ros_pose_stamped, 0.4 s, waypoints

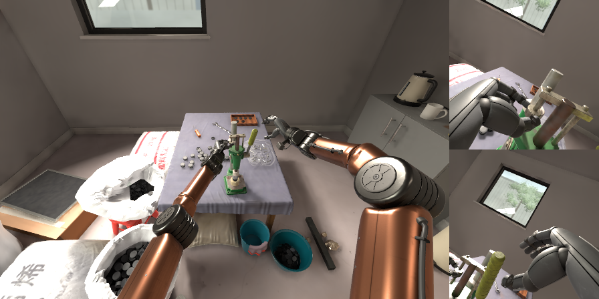R 733 -188 463, 55 53 -64, 72 9 69, 50, tips 12 8 105, 18 71 105, 3 71 105, -10 72 102. L 824 -44 330, 59 -77 -23, -79 -61 0, 8, tips 13 -24 104, 13 -52 103, 6 -36 55, -8 -34 50. Camera 65 -2 881, 79 -2 -61, -2 -100 0
right_pose: {position: {x: 0.7328, y: -0.1875, z: 0.4632}, orientation: {x: 0.533, y: 0.733, z: 0.416, w: 0.076}}
right_gripper: {position: 0.0504}
right_thumb: {thumb_x: 0.0122, thumb_y: 0.0080, thumb_z: 0.1049}
right_index: {index_x: 0.0176, index_y: 0.0707, index_z: 0.1050}
right_middle: {middle_x: 0.0034, middle_y: 0.0712, middle_z: 0.1053}
right_ring: {ring_x: -0.0104, ring_y: 0.0716, ring_z: 0.1023}
left_pose: {position: {x: 0.8240, y: -0.0441, z: 0.3298}, orientation: {x: 0.703, y: -0.345, z: 0.557, w: 0.276}}
left_gripper: {position: 0.0082}
left_thumb: {thumb_x: 0.0128, thumb_y: -0.0236, thumb_z: 0.1043}
left_index: {index_x: 0.0134, index_y: -0.0524, index_z: 0.1033}
left_middle: {middle_x: 0.0056, middle_y: -0.0365, middle_z: 0.0553}
left_ring: {ring_x: -0.0082, ring_y: -0.0336, ring_z: 0.0502}

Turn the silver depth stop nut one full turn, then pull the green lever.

right_pose: {position: {x: 0.7341, y: -0.1880, z: 0.4626}, orientation: {x: 0.533, y: 0.733, z: 0.415, w: 0.075}}
right_gripper: {position: 0.0507}
right_thumb: {thumb_x: 0.0121, thumb_y: 0.0077, thumb_z: 0.1049}
right_index: {index_x: 0.0176, index_y: 0.0709, index_z: 0.1047}
right_middle: {middle_x: 0.0034, middle_y: 0.0711, middle_z: 0.1049}
right_ring: {ring_x: -0.0105, ring_y: 0.0714, ring_z: 0.1023}
left_pose: {position: {x: 0.8226, y: -0.0467, z: 0.3294}, orientation: {x: 0.729, y: -0.288, z: 0.577, w: 0.228}}
left_gripper: {position: 0.0129}
left_thumb: {thumb_x: 0.0128, thumb_y: -0.0228, thumb_z: 0.1043}
left_index: {index_x: 0.0138, index_y: -0.0585, index_z: 0.1048}
left_middle: {middle_x: 0.0056, middle_y: -0.0365, middle_z: 0.0590}
left_ring: {ring_x: -0.0082, ring_y: -0.0336, ring_z: 0.0533}
